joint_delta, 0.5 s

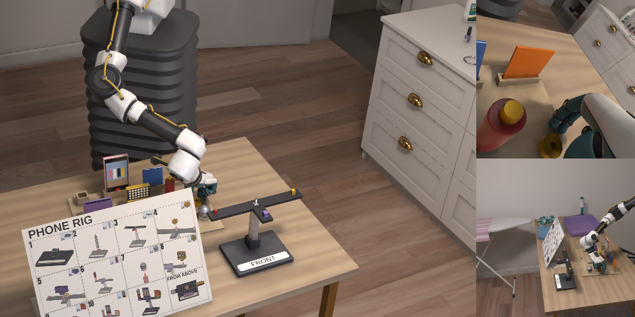R joints -8 53 75 94 -74 -96, 281 -472 25, 0 0 -100, 30 96 0, 48, tips 15 15 124, 24 78 125, 6 78 125, -10 40 66, -21 39 60. Torso joints 454. Base. Camera 660 -2099 1373, -13 80 -58, 98 20 5

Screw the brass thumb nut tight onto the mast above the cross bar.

R499499500498502500489t500506500i500496500m500495500r500500501l500500500 B500500500
